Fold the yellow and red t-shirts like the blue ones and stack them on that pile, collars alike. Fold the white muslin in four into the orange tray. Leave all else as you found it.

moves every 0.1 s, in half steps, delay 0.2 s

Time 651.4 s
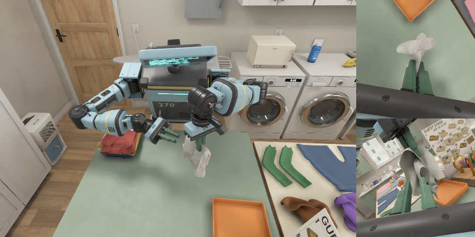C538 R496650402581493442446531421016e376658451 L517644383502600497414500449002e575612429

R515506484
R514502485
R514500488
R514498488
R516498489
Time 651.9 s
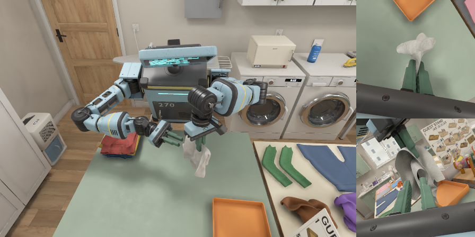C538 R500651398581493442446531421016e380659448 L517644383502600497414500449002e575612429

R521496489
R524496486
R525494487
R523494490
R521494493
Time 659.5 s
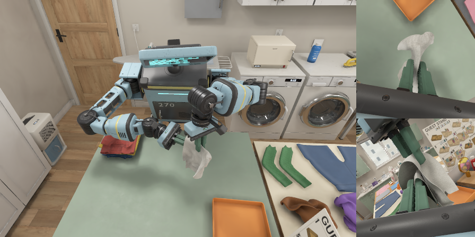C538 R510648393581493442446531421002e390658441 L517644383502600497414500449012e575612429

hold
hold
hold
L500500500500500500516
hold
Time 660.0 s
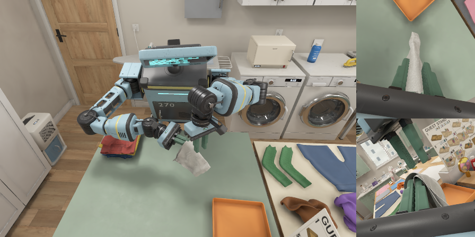C538 R510649393581493442446531421002e390658441 L517644383502600497414500449024e575612429

hold
hold
L500500500500500500515
hold
hold
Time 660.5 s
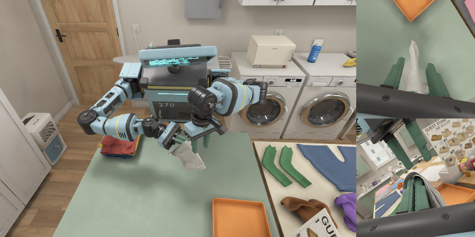C538 R510649393581493442446531421002e390658441 L517644383502600497414500449040e575612429

hold
hold
hold
hold
hold
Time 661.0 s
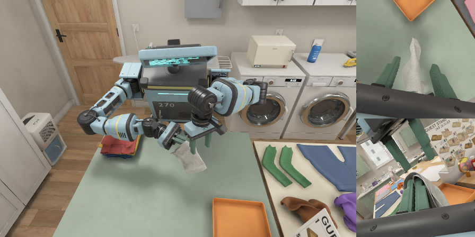C538 R510649393581493442446531421002e390658441 L517644383502600497414500449055e575612429

hold
hold
hold
hold
hold
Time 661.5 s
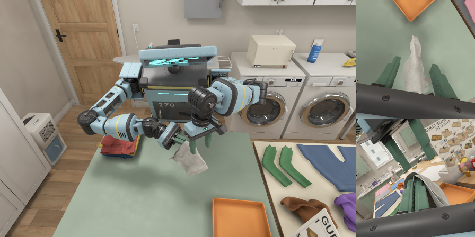C538 R510649393581493442446531421002e390658441 L517644383502600497414500449055e575612429

hold
hold
hold
hold
hold
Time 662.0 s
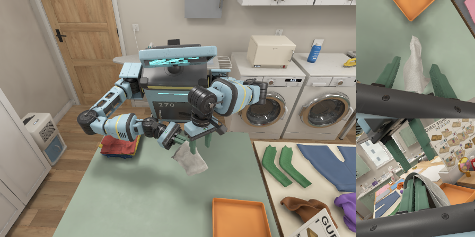C538 R510649393581493442446531421002e390658441 L517644383502600497414500449055e575612429

hold
hold
hold
hold
hold
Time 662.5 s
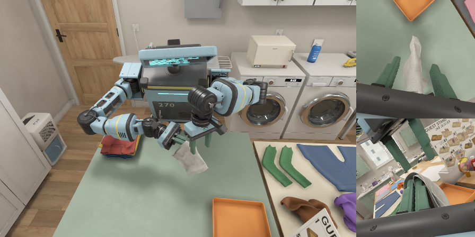C538 R510649393581493442446531421002e390658441 L517644383502600497414500449055e575612429

hold
hold
hold
hold
hold
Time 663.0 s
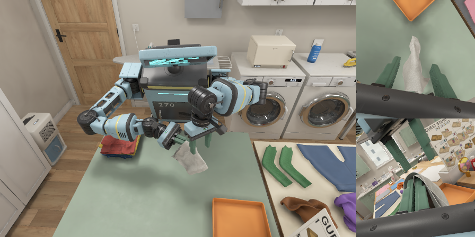C538 R510649393581493442446531421002e390658441 L517644383502600497414500449055e575612429

hold
L500506500506496505500
L503510500513494510500
L503512500514492511500
R501500498 L503510500514492511500
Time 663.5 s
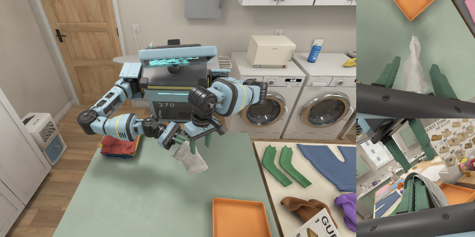C538 R510648393581493442446531421002e390658441 L517645383500600499415500448055e575612429

Re501492498 L503510500514492511500
L503510500514494511500
L501510498514492511500
L500510500514492511500
L502512501514492511500
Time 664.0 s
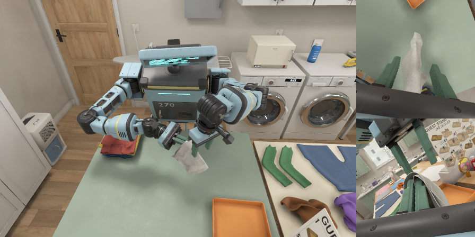C538 R510648392581493442446531421002e390657441 L517647383490599512418498442055e577616427

L503512500514492511500
L503512500516492512500
L501512498516492512500
L501510498514492511500
L502512501516492512500
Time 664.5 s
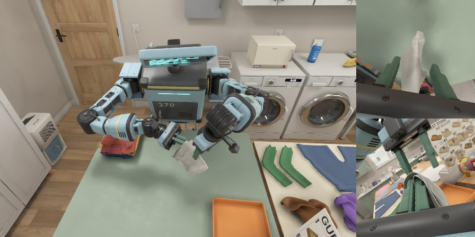C538 R510649392581493442446531421002e390657441 L518650382478595524423498436055e578621426

L503516500517490513500
L503522500519488515500e511522496
L495526506513492510500e514518501
L490530513
L486528515
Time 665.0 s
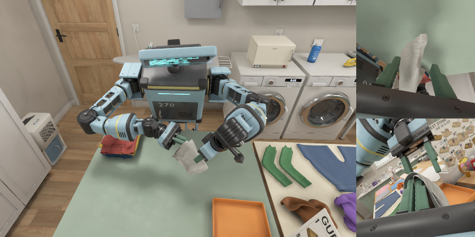C538 R510648392581493442446531421002e390657440 L518654382464586535429499429055e580627425

L487534513
L487528513
L490522510
L494514505
hold
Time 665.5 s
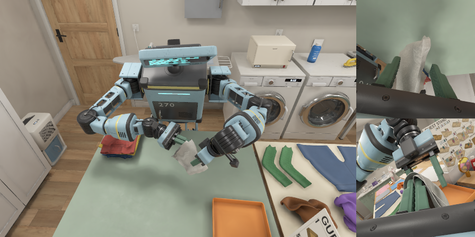C538 R510649392581493442446531421002e390657441 L515662386462585537430500428055e583631425

L499500502
hold
hold
hold
hold
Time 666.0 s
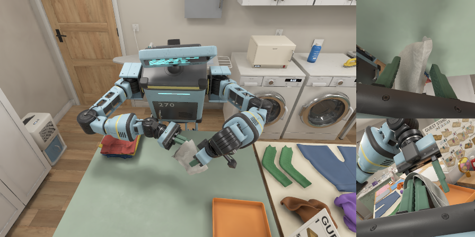C538 R510648392581493442446531421002e390657441 L514664387462585537430500428055e583632425

hold
hold
hold
hold
L501498498502500501490
